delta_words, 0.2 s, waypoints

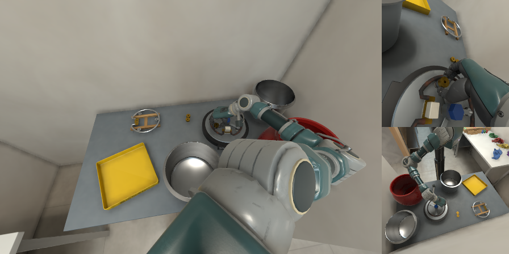R 144 638 440, 1 100 1, -95 1 32, 15, tips 20 34 124, 21 68 125, 6 61 124, -9 40 59, -21 39 53. Base. Head -48 56. Camera 732, 0 83 56, 100 0 0

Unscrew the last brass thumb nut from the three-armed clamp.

R left 4 up 1 near 3 tipnear 1 ccw 31 close 15t495516494i501490498m500493497r500501498l500501498 E500500
